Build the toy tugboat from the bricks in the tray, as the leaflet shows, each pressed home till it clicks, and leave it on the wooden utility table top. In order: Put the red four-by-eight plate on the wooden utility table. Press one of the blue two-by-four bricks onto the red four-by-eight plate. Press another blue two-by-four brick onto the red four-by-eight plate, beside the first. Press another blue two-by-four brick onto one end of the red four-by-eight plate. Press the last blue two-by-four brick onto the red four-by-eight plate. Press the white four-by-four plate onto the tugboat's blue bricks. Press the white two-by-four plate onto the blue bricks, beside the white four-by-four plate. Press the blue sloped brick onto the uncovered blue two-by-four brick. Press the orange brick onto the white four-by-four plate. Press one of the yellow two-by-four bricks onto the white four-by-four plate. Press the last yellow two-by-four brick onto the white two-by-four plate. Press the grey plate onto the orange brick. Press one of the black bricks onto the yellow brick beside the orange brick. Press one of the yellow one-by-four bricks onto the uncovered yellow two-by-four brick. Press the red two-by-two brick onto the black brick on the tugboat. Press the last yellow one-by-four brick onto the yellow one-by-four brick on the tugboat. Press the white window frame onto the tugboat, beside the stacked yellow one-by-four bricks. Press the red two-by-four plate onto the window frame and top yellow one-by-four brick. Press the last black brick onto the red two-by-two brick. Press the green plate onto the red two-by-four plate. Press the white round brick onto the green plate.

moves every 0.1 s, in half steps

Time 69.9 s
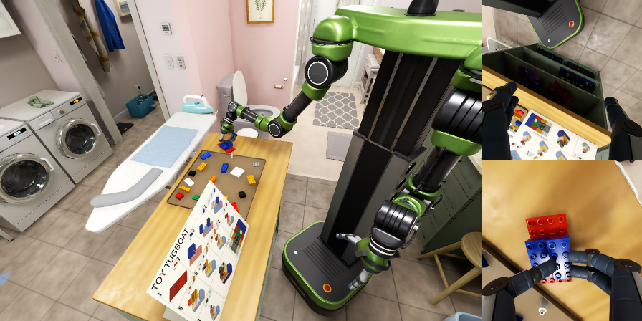C540 R469713550496600500582503558014t500485629i512516630m488517631e546655498 L577681335476592531494531405126t500575645i512426647m488426647e651666381

R501504498t500509495i500492496m500491495
R503508500
R504516498
R504526498
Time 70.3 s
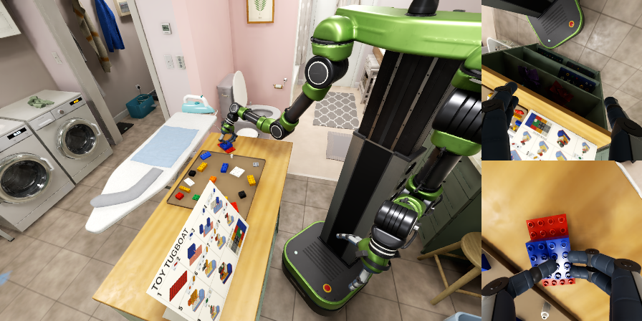C540 R469714550492600501583506555014t500485629i512516630m488517630e547656497 L578681335476592531494531405126t500575645i512426647m488426647e651666381

R507536497
R505536496
R505532496t500510494m500492497 L499500502
R505532496
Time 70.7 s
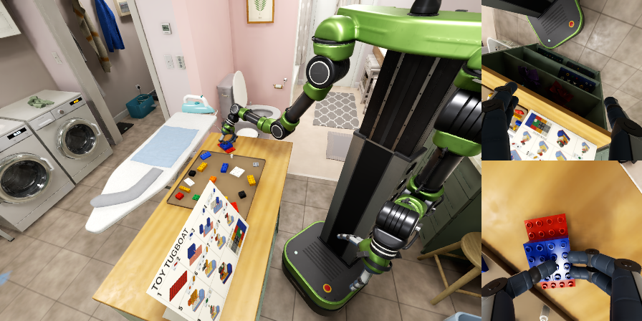C540 R469716550491600502583506555015t500484628i512516629m488517629e547656497 L578681335475592532494531405126t500575645i512426647m488426647e651666381

hold
hold
R504514498t500508497i500495499m500494499
R501500498t500503499i500498500m500498500
R501494498t500499500i500501500m500501500
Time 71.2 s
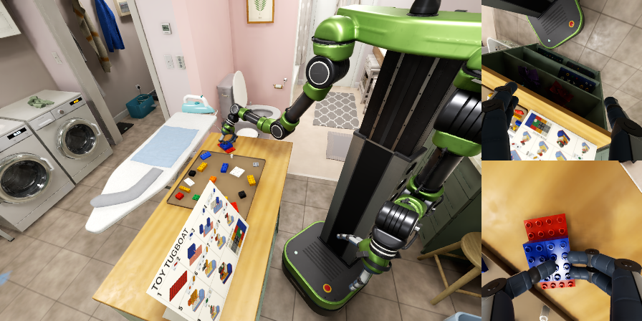C540 R469716550492600501583506555015t500484628i512516629m488517628e547656497 L578681335476592531494531405126t500575645i512426647m488426647e651666381

R501492498t500498500i500502500m500502500
R501480498t500496500i500504500m500504500
R502468497500498500500t500495500i500505500m500505500
R502454480500488500500t500487501i500513501m500513502
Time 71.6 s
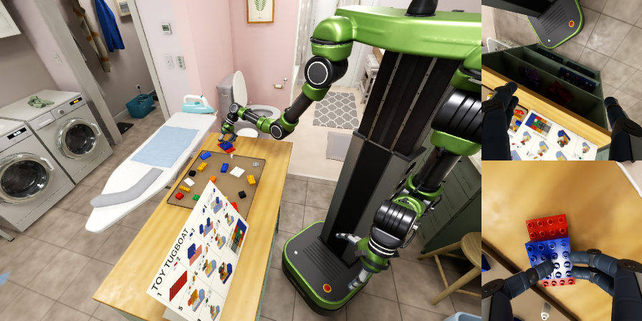C540 R469714550493600501583506555021t500481628i512519629m488520629e547656496 L577681335476592531494531405126t500575645i512426647m488426647e651666381

R501450457500478500500t500486502i500513502
R496460419500464497500m500510502
R495474386501454496500i500506501
R494488361499446494500
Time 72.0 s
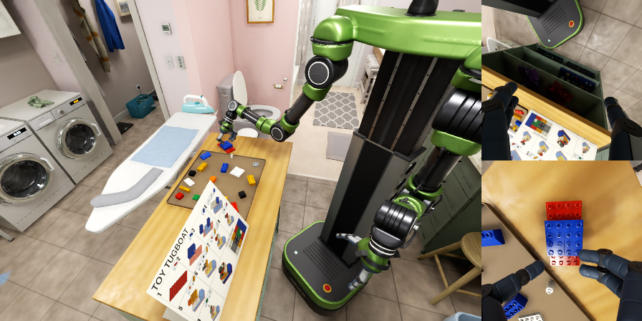C540 R468707539493600500573505568046t500468630i512531631m488531631e548658493 L577681335476592531494531405126t500575645i512426647m488426647e651666381

R494494351499444494500
R494498351499444494500
R494498351499444494500
R494500356499446494500
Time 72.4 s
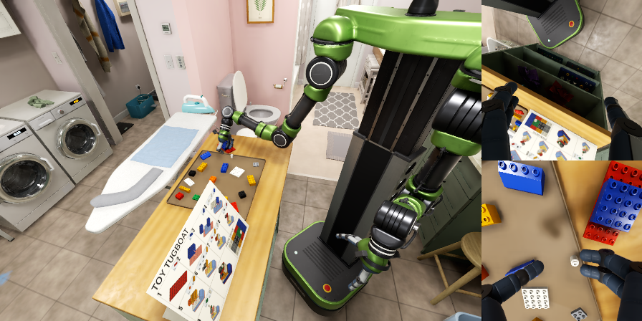C540 R467707515497600499549502587048t500467630i512532631m488532631e549661484 L577681335476592531494531405126t500575645i512426647m488426647e651666381

R494502363501448496500
R496512389500456497500
R498520417500466497500
R500528451498480499500
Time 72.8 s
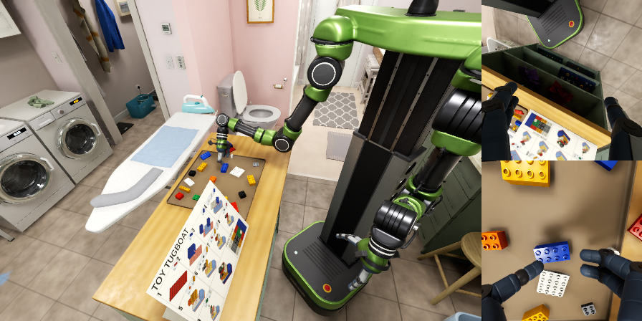C540 R466708496499600499524501597048t500467630i512532631m488532631e548662478 L577681335476592531494531405126t500575645i512426647m488426647e651666381

R502530477
R503524492
hold
R503504500500500500500
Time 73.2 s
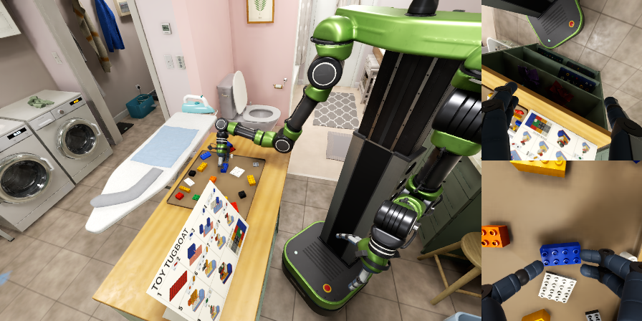C540 R466713493500600499520501598048t500467630i512532631m488532631e549662477 L577681335476592531494531405126t500575645i512426647m488426647e651666381

hold
hold
hold
R503506500
R503514502
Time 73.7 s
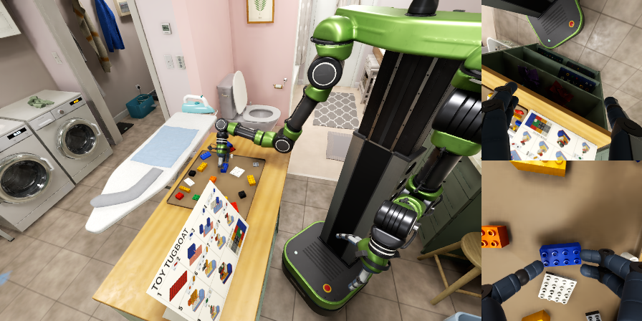C540 R466713493500600499520501598048t500467630i512532631m488532631e549662477 L577681335476592531494531405126t500575645i512426647m488426647e651666381

R503516502
R503514502
hold
hold
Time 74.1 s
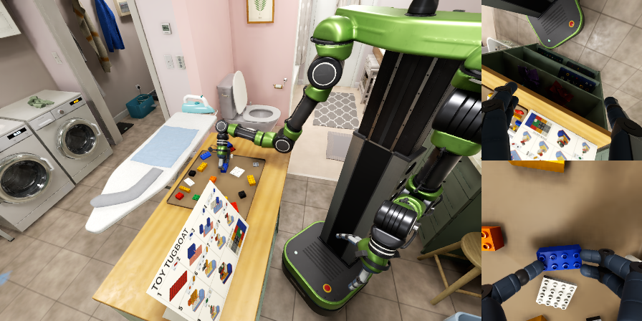C540 R466716493500600499520501598048t500467630i512532631m488532631e549662477 L577681335476592531494531405126t500575645i512426647m488426647e651666381

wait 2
Rt500505500i500495500m500495500
hold
Rt500505500i500495500m500495500
Rt500506500i500500499m500500499
Rt500501499i500499499m500499499
Rt500505497i500496498m500496498
Rt500504498
hold
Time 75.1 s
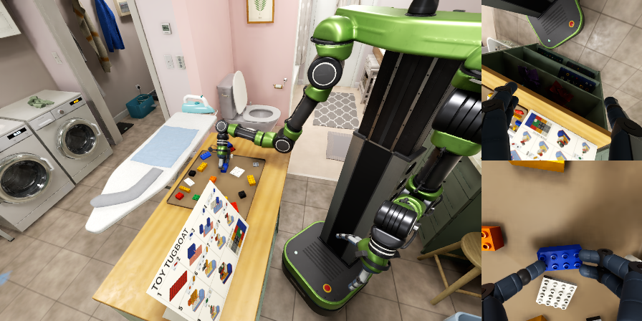C540 R466716493500600499520501598044t500470630i512530630m488530631e549662477 L577681335476592531494531405126t500575645i512426647m488426647e651666381

R501492498t500505498
R501478498t500506498i500495499m500495499
R501466498t500507498
R503460500
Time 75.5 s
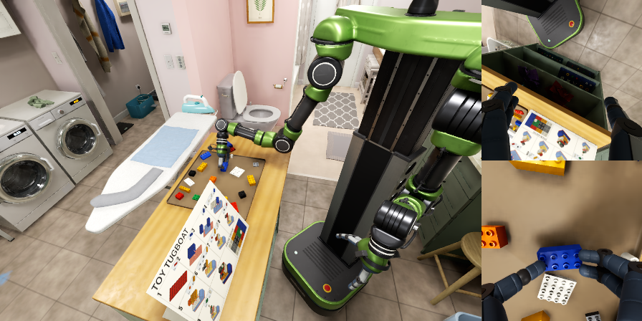C540 R466712493500600499520501598044t500470630i512530631m488531631e549662477 L577681335476592531494531405126t500575645i512426647m488426647e651666381

R503466500t500508497i500494498m500493498
R503478500
Rt500509497i500493498m500492498
hold
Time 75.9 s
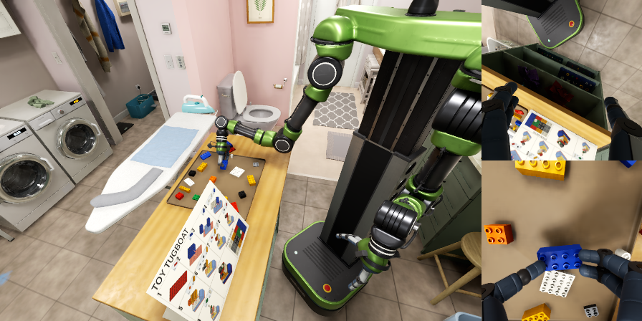C540 R466709493500600499520501598044t500470630i512530631m488530631e548662477 L577681335476592531494531405126t500575645i512426647m488426647e651666381

Rt500510496i500492498
Rt500511495i500491497m500491497
R503494502
R501474513500508500500
R498456533500516500500t500513495i500490497m500490497
R493452571500528500500
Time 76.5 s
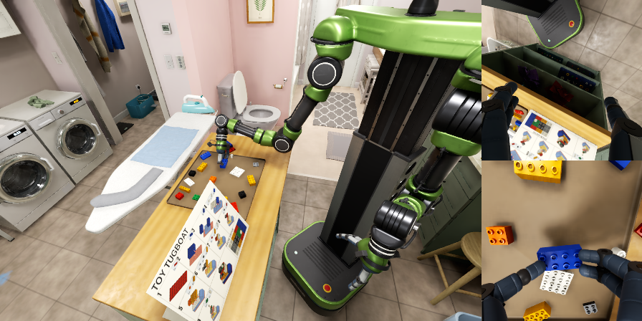C540 R466706495500600499523501597044t500470629i512530631m488531631e548662478 L577681335476592531494531405126t500575645i512426647m488426647e651666381

R489462608500536500500t500514494i500489496m500489496
R486478633500542500500
R486490644502544501500i500488496m500488496
R486496647502544501500t500515493
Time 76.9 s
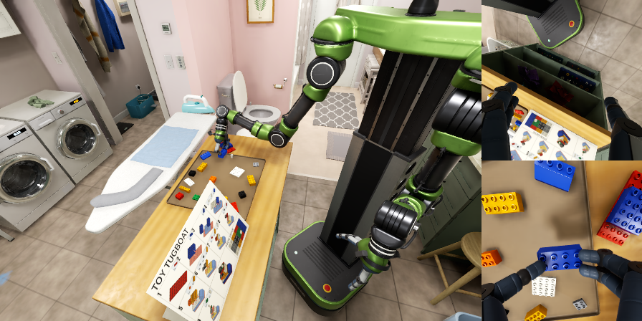C540 R463702514500600498543501590044t500470629i512530631m488531631e544658485 L577681335476592531494531405126t500575645i512426647m488426647e651666381

R485498649502542501500
R486498647502542501500
R486498647502542501500
R487502643502542501500
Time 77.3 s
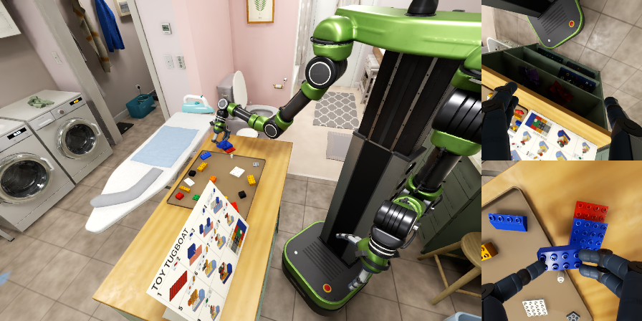C540 R460702538499600499564501577044t500470629i512530631m488531631e538652497 L577681335476592531494531405126t500575645i512426647m488426647e651666381

R488510631500540503500
R491524602502534501500
R496536568502526501500
R501546533502516501500
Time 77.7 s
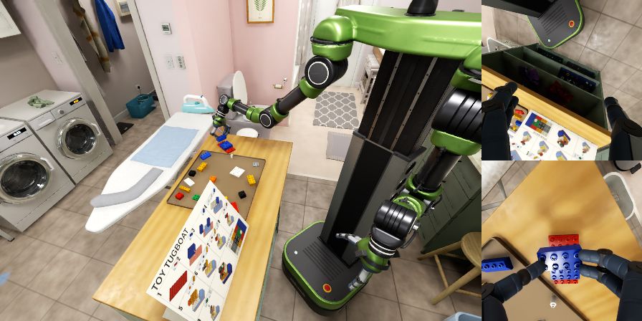C540 R458706556499600499578502563044t500470629i512530631m488531631e534644508 L577681335476592531494531405126t500575645i512426647m488426647e651666381

R504548512m500487495
R506540499
R502524497
R502510497502500501500
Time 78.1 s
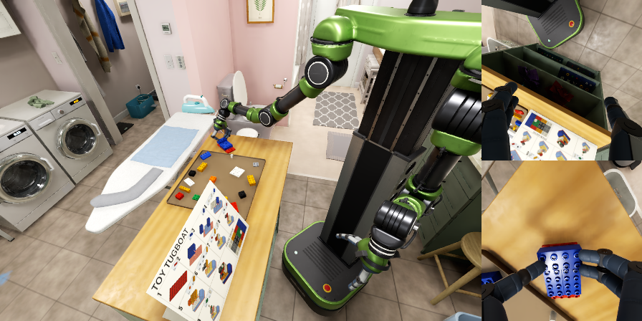C540 R458712558498600499580502560044t500470629i512530631m488531631e534643509 L577681335476592531494531405126t500575645i512426647m488426647e651666381

hold
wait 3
R503498500
hold
hold
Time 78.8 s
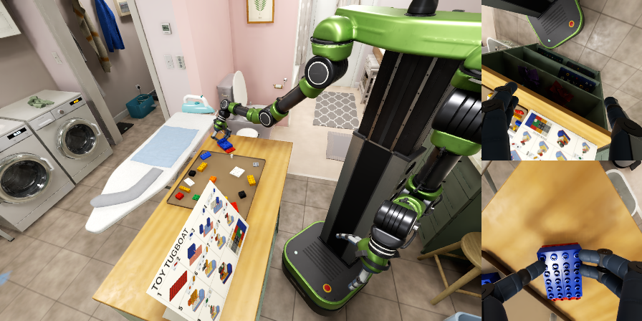C540 R458713558498600500580502560044t500470629i512530631m488531631e534644508 L577681335476592531494531405126t500575645i512426647m488426647e651666381

hold
R504498498
R503500495
R503504495498500499500
R502506497
R503510500
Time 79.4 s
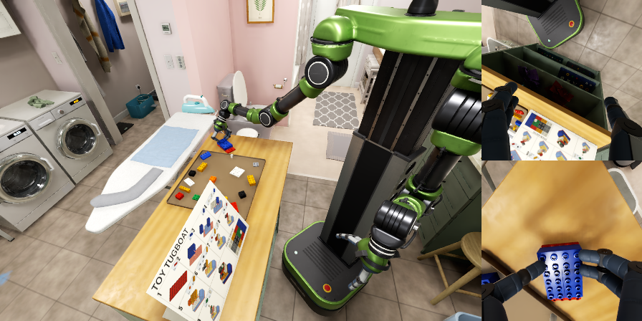C540 R458714557499600499580502560044t500470629i512530631m488531631e534644508 L577681335476592531494531405126t500575645i512426647m488426647e651666381

R503514500
R506524499
R507534497
R507536497
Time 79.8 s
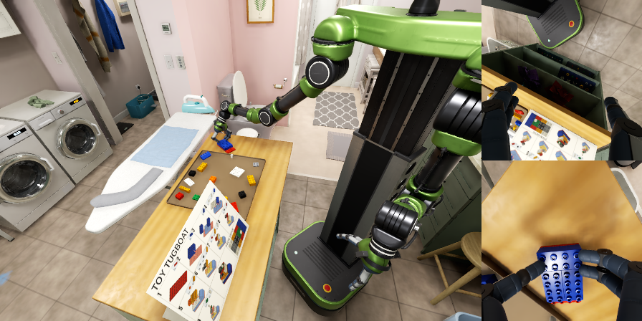C540 R458715557498600499580502560044t500469629i512530630m488530630e533643509 L578681335476592531494531405126t500575645i512426647m488426647e651666381

R507532497
R505532496
hold
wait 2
R504514498t500509497i500494499m500494499
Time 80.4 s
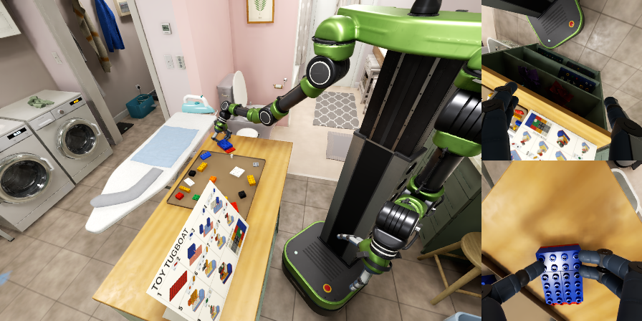C540 R459715557498600500580502560044t500469628i512530629m488530629e533642509 L578681335475592532494531405126t500575645i512426647m488426647e651666381

R501500498t500499500i500499500m500499500
R501496498t500498502i500501501m500501501
R501492498t500497504i500503503m500503503
R501482498
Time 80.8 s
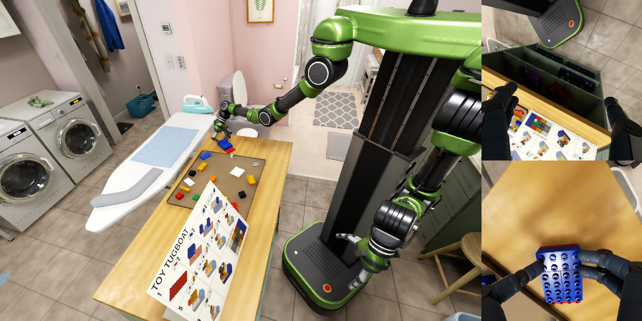C540 R458715557499600499580502560045t500468629i512530630m488530630e534643509 L577681336476592531494531405126t500575645i512426647m488426647e651666381

R503470495t500497504
R500458480501496498500i500501501m500501501
R497452459500490500500t500499501i500502502m500502502
R492460421500484500500
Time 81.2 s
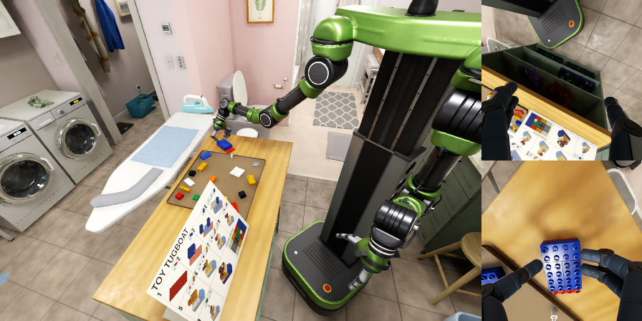C540 R458710555499600499579501562051t500465633i512533632m488533633e534645507 L577681335476592531494531405126t500575645i512426647m488426647e651666381

R490474390500478500500
R488486366500476500500i500501501
R487494356500474500500
R486496355500474500500
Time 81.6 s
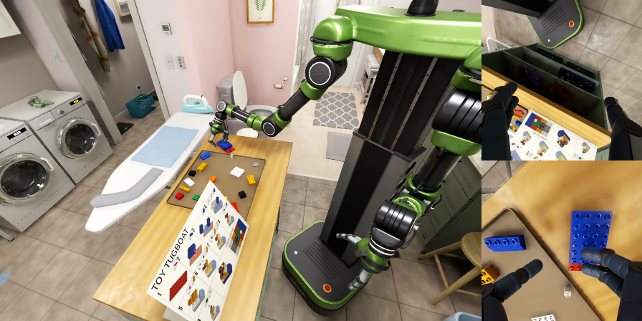C540 R456707536499600499570501571053t500465633i512535634m488534634e537652496 L577681335476592531494531405126t500575645i512426647m488426647e651666381

R486498355500474500500
R486498355500474500500
R486500355500474500500
R486498355497474500500
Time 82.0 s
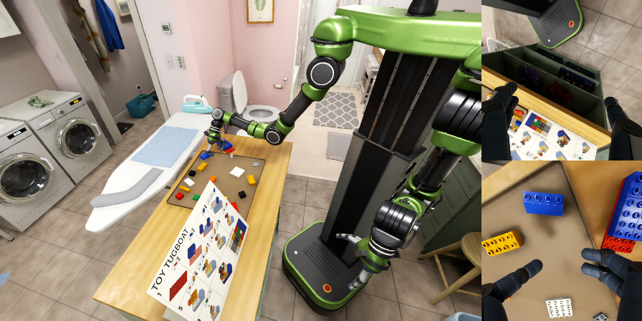C540 R453707512499600500559500581053t500465633i512535634m488534634e540657485 L577681335476592531494531405126t500575645i512426647m488426647e651666381

R486498355497474500500
R486498355497474500500
R486498355500474500500
R484498354500474500500
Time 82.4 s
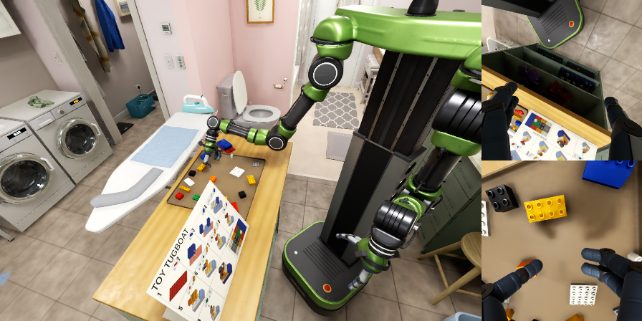C540 R450707489499600499547501588053t500465633i512535634m488534634e540659477 L577681335476592531494531405126t500575645i512426647m488426647e651666381

R487500353500472500500
R486498355497472500500
R486498355497474500500
R484498356497474500500
